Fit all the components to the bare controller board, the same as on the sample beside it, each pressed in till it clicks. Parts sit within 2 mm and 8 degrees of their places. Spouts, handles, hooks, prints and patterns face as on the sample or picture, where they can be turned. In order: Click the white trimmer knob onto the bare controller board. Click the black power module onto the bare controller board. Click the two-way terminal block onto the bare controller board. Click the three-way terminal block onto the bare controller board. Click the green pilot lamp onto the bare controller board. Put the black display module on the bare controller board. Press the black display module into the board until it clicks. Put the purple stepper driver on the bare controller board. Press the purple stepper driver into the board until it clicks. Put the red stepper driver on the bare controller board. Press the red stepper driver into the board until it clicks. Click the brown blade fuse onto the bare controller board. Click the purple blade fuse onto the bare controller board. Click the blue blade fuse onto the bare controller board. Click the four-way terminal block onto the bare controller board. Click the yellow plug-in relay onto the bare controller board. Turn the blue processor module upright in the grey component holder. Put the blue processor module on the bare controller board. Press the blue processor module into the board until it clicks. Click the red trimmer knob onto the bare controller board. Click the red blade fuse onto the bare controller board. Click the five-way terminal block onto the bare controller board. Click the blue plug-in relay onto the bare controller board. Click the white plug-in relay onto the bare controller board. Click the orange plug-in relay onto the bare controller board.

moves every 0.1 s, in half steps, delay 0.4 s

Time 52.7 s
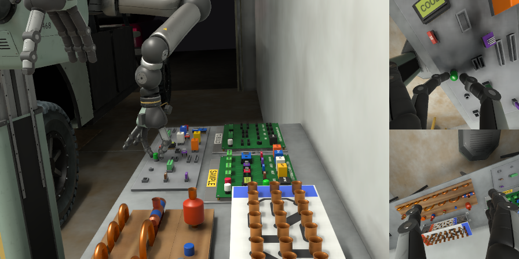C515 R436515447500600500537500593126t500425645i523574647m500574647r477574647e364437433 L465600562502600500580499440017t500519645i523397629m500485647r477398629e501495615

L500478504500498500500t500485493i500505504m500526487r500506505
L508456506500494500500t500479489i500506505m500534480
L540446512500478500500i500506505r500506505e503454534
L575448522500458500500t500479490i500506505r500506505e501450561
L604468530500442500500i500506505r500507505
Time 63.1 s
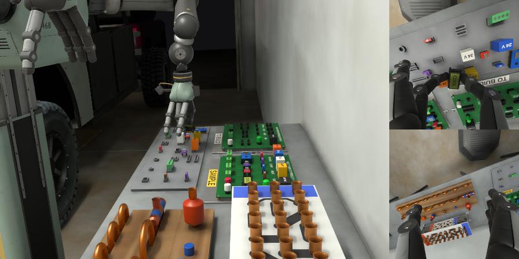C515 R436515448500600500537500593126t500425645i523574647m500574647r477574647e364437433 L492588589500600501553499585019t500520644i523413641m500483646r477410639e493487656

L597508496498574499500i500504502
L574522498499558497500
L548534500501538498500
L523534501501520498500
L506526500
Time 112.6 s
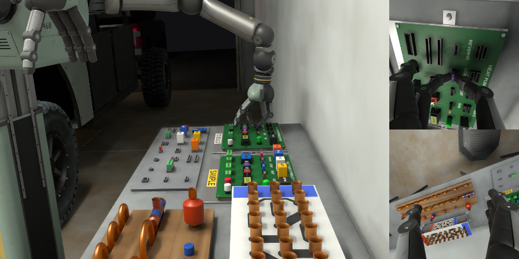C515 R436515448500600500537500593126t500425645i523574647m500574647r477574647e364437433 L552599623489599503599511489000t500507644i523423645m500490646r477423645e498489641

L493508501
L493488501
L496488500
L496490500t500480489m500532482
hold
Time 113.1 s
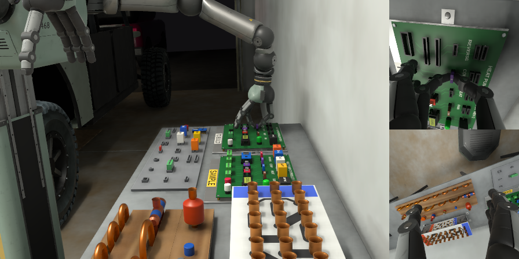C515 R436515447500600500537500593126t500425645i523574647m500574647r477574647e364437433 L552600623489599503599511489000t500505642i523423645m500489645r477423645e499491640

hold
L498496499t500484492m500524487
L498498499t500494497m500509496
Lt500500499m500499500
L496496500t500501500
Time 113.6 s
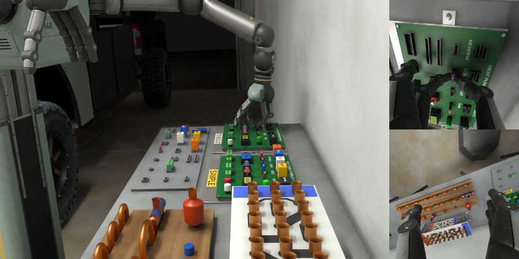C515 R436515448500600500537500593126t500425645i523574647m500574647r477574647e364437433 L552598623489599503599512489000t500508644i523423645m500490646r477423645e498489642

L496478500
L487460499t500500499m500500499
L456452497499500497500t500502499m500497499
L421454493500500496500t500508500i500489494m500493500r500489494
L395470492500502494500t500510501i500484491m500492501r500486492
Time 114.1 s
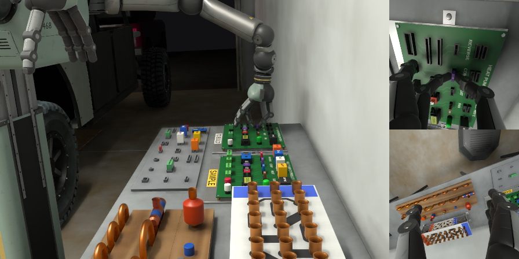C515 R436515448500600500537500593126t500425645i523574647m500574647r477574647e364437433 L552598623489599503599512489003t500510644i523423645m500489647r477423645e498489642

Re508498501 L381488490499502491500t500509501i500481488r500486492e450486585
L379500489499502493500i500485490r500488492
L381500486499502493500i500490493r500490493
L389502487498500495500i500495496r500492494
L401506490498500495500i500498498r500494495
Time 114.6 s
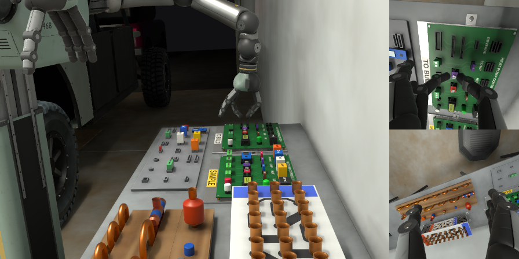C515 R436515448500600500537500593126t500425645i523574647m500574647r477574647e364437433 L537588622492600503599508488014t500515644i523414641m500484646r477415641e491482660

L423516492i500498498r500496497
L443526496501502498500
L471526497i500497497
L489522500
L497512501
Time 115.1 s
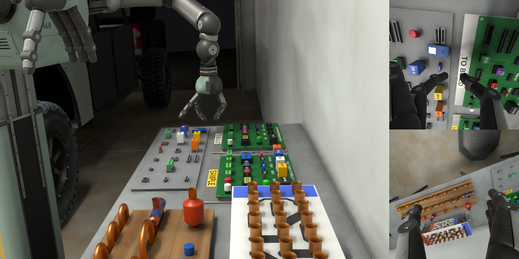C515 R436515448500600500537500593126t500425645i523574647m500574647r477574647e364437433 L507589619500600501599500488022t500521645i523399631m500481647r477400631e479482676

hold
hold
L496508500498502499500t500498500i500498498m500502500
L496518498t500495500m500505500
L497522501498502499500t500495500
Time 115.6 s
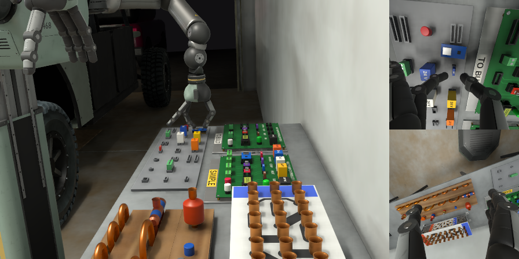C515 R436515448500600500537500593126t500425645i523574647m500574647r477574647e364437433 L499595619501600502599500487022t500521645i523400631m500481647r477397629e478485677

L498520499t500495500m500505500e507502494
L497512501t500495500m500505500e508498490
L500504500t500495500m500505500e505502493
L498502499t500495500m500505500e504500495
Lt500495500m500505500e504498495
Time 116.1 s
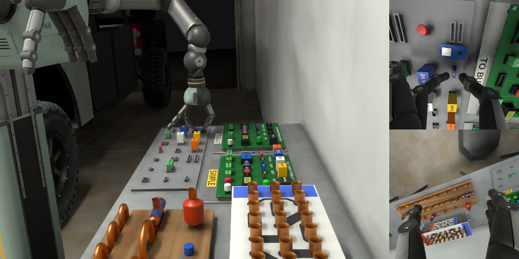C515 R436515448500600500537500593126t500425645i523574647m500574647r477574647e364437433 L499598619501600500599499486015t500518645i523400632m500484647r477397629e478486677

Lt500495500m500505500
Lt500493496i500498498m500512494r500501501
L499494502t500485492i500501501m500524486r500504504
L499476502t500479487i500504503m500533478r500507506
L504454500i500506505r500507506
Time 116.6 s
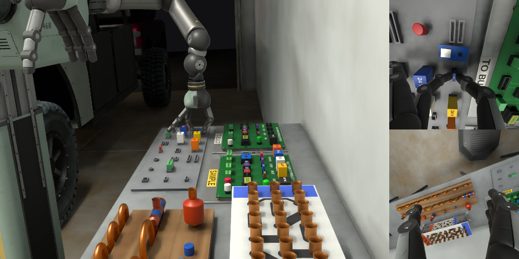C515 R436515448500600500537500593126t500425645i523574647m500574647r477574647e364437433 L499601618501600500599499486003t500511645i523400632m500490647r477397629e479486676

L528436496502500501500t500479489i500506505r500507505
L560430490503500503500i500507505r500507505
L596452483501498507500i500505503r500506504
L621478478501498509500r500507504
L628494479503498510500
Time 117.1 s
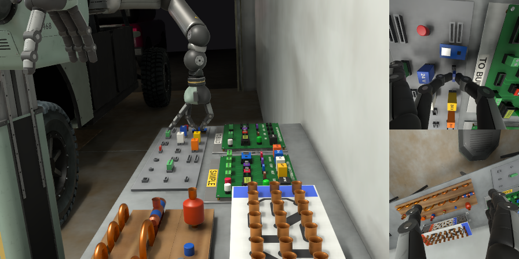C515 R436515448500600500537500593126t500425645i523574647m500574647r477574647e364438433 L499596619501600500599499485000t500509644i523404635m500492646r477403634e478484678

L629500480503498508500i500497498r500506503e568494396
L616504481501498507500r500506503
L604512484500498504500
L568530491501498503500r500505502
L543544496
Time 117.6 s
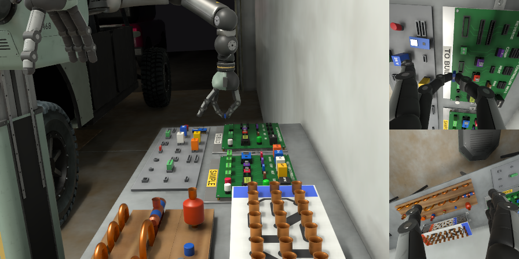C515 R436515448500600500537500593126t500425645i523574647m500574647r477574647e364438433 L526586614494600502599506487000t500509644i523415643m500492646r477414641e489480663

L517542501
L503528503
L498512504
hold
L497500501500500500500
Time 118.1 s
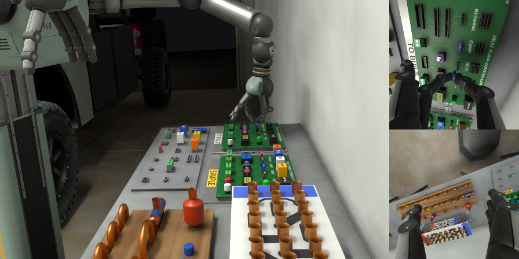C515 R436515448500600500537500593126t500425645i523574647m500574647r477574647e364438433 L549592609489599503599511488000t500509644i523415642m500492646r477421644e499485639

hold
hold
L497500501
L495502502
L495506502
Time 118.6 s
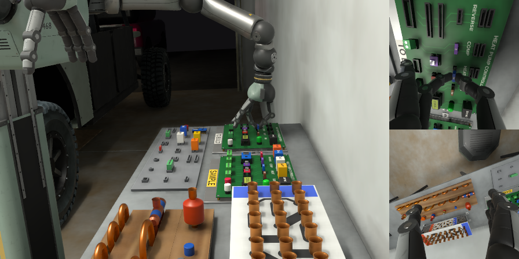C515 R436515448500600500537500593126t500425645i523574647m500574647r477574647e364438433 L550596609490599503599511488000t500509644i523414642m500492646r477422645e500488637

L497506501
L499508502
L497510501
hold
hold
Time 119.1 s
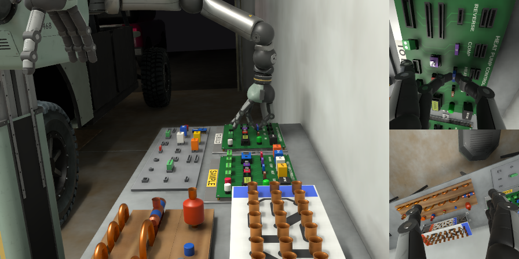C515 R436515448500600500537500593126t500425645i523574647m500574647r477574647e364438433 L550597610489599503599511488000t500509644i523414642m500492646r477422645e499488637

hold
L497514501
L497526501
L497528501
L496530500499500502500
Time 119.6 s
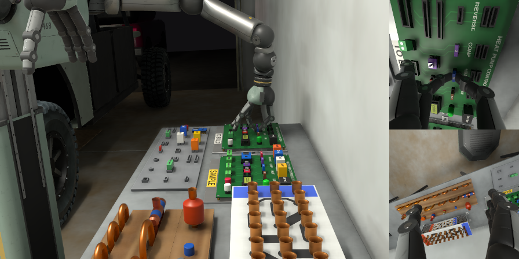C515 R436515448500600500537500593126t500425645i523574647m500574647r477574647e364438433 L550598610490599503599511488000t500509644i523414642m500492646r477422645e500489637

L495530502
L495526502
L495506502
L495488502500500500500
L495488502
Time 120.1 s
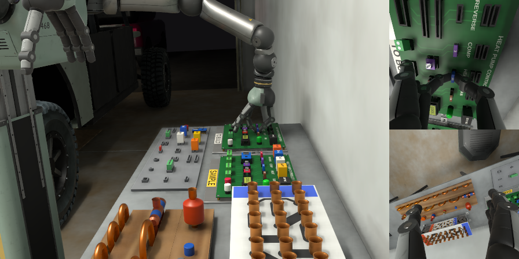C515 R435515447500600500537500593126t500425645i523574647m500574647r477574647e364437433 L550600610490599503599510489000t500507642i523414642m500490645r477422645e500491635

L496490500
hold
hold
L498494499t500484492i500498499m500525487
L498498499t500494497i500499500m500509496
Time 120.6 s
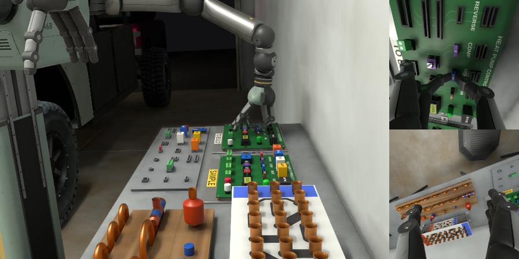C515 R437515448500600500538500593126t500425645i523574647m500574647r477574647e364438433 L550599610489599503599511489000t500508644i523414642m500491646r477422645e499490637

Lt500500499m500500499
L496494500t500501500i500501500m500500499
L496478500m500500499
L488460502t500500499m500499500
L458448507501500498500t500502499i500496497m500497500r500498499
L424450512500500496500t500507500i500494496m500493500r500489494e471460586
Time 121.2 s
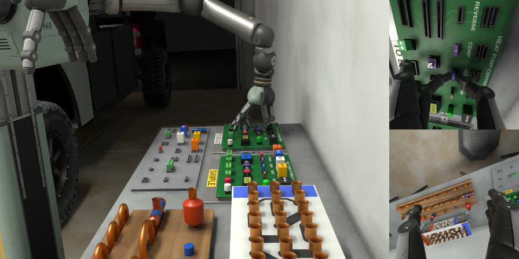C515 R436515448500600500537500593126t500425645i523574647m500574647r477574647e364438433 L550598610490599503599511489003t500510644i523414642m500490646r477422645e499490637

L398470517t500511501i500488492m500490501r500483491e458474591
L383488517500502496500t500512501i500482487m500490501r500484490e455490590
L375498516500502496500i500485489r500488491e449500583
L377498515499500497500m500496500r500495496e451502573
L377500515499500497500i500494495r500496497e450504564
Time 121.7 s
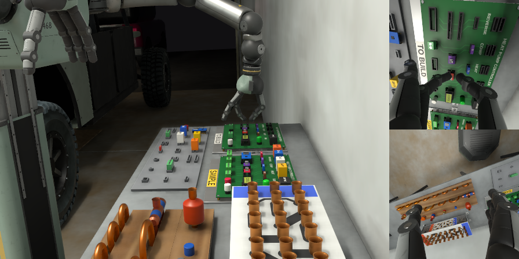C515 R436515448500600500537500593126t500425645i523574647m500574647r477574647e364437433 L539588611492600502599508489011t500514644i523418644m500486646r477416642e496482649

L373500515500500496500i500494496
L373500515500502496500r500496496
L377500516500502496500i500491492r500496496
L391502514
L405508511501500498500r500498498
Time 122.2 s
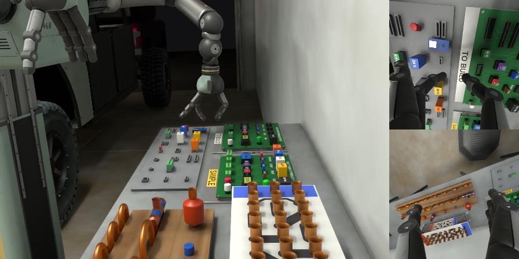C515 R436515448500600500537500593126t500425645i523574647m500574647r477574647e364437433 L506588616496600502599504488029t500525645i523407637m500477647r477402633e482481672

L425518510
L443524507498500499500
L471524503498500499500r500497498
L488522504
L497514501r500496496
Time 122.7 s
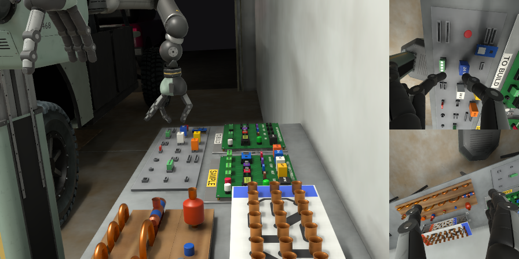C515 R436515448500600500537500593126t500425645i523574647m500574647r477574647e364437433 L477589620500600501599500488030t500525645i523398629m500477647r477402633e470485684

Lr500496496
Lr500497497
hold
Lt500498500m500502500
L497508501t500495500m500505500
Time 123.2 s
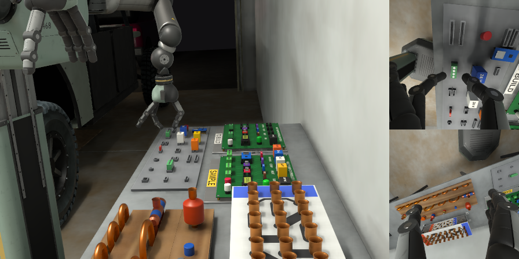C515 R436515448500600500537500593126t500425645i523574647m500574647r477574647e364437433 L471595621501600501599499488030t500525645i523397629m500477647r477400631e468487686

L497516501m500505500
L497520501t500495500m500505500
L497520501t500495500m500505500
L497514501t500495500m500505500
L498506499t500495500m500505500
L500502500t500495500m500505500e499508497
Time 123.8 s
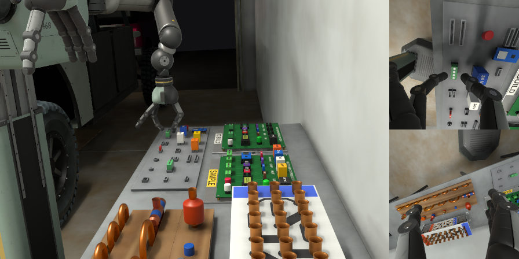C515 R436515448500600500537500593126t500425645i523574647m500574647r477574647e364437433 L471596621500600501599500488023t500521645i523397629m500481647r477398629e469488685

Lt500498500m500502500
Lt500493497i500502502m500513494r500502502
Lt500485493i500505504m500525487r500505504
Lt500478489i500506505m500533480r500506505
Lt500479489i500506505m500532481r500506505
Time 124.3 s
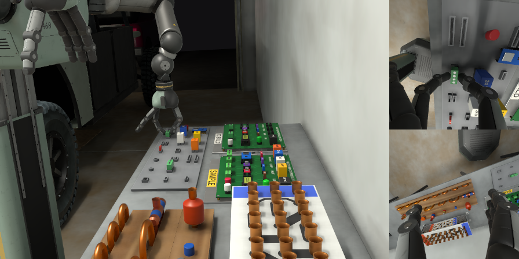C515 R436515448500600500537500593126t500425645i523574647m500574647r477574647e364437433 L471600621501600501599500488011t500515645i523397629m500486647r477398629e469490685

L497486501t500479489i500506505m500532481r500506505
L497464501i500507505r500507505
L520446498i500507504r500507504
L558436491i500507504r500507504
L592450486501500503500i500507504r500507504
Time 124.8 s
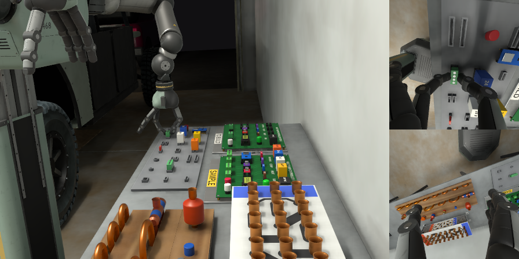C515 R436515448500600500537500593126t500425645i523574647m500574647r477574647e364437433 L471600621501600501599500488007t500514644i523403633m500488646r477403634e469490685

L618474481502500505500i500507504r500507504
L627492481502500505500i500507504r500507504e563488446
L634496479500500504500i500506503r500507503e564488440
L624500482i500505503e560492438
L613502482499500502500
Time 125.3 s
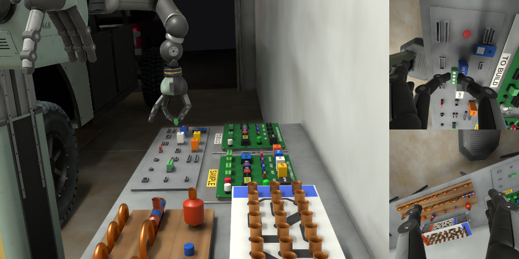C515 R436515448500600500537500593126t500425645i523574647m500574647r477574647e364437433 L483587620500600501599500488007t500513644i523413640m500488646r477413640e470486684

L594514487
L564530492502498501500
L538534496
L516532498
L502520501
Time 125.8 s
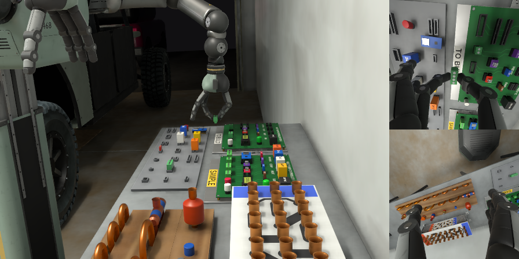C515 R436515448500600500537500593126t500425645i523574647m500574647r477574647e364437433 L517587613495600502599505488007t500513644i523421645m500488646r477422645e485484668

L497508503
hold
hold
L498498499
L498500499
